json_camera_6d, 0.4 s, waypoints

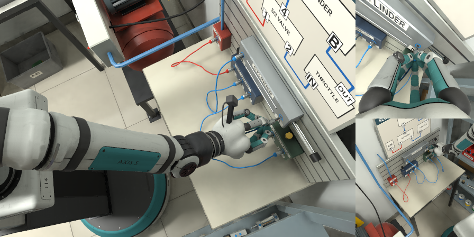R 215 19 636, 85 -24 47, 30 95 -5, 8, tips 0 -12 147, 11 -4 147, 8 10 148, -6 10 147, -11 -3 147. Camera 884, -16 -28 -95
{"arm": {"position": [0.215, 0.019, 0.636], "rotation": [0.436, -0.183, -0.881, 0.297, 0.954, -0.051], "gripper": 0.008, "thumb": [0.000, -0.012, 0.147], "index": [0.011, -0.004, 0.147], "middle": [0.008, 0.010, 0.148], "ring": [-0.006, 0.010, 0.147], "little": [-0.011, -0.003, 0.147]}}

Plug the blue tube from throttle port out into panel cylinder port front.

{"arm": {"position": [0.220, 0.016, 0.636], "rotation": [0.437, -0.183, -0.881, 0.297, 0.954, -0.051], "gripper": 0.000, "thumb": [0.000, -0.011, 0.147], "index": [0.011, -0.003, 0.146], "middle": [0.007, 0.008, 0.146], "ring": [-0.006, 0.000, 0.143], "little": [-0.005, 0.003, 0.142]}}
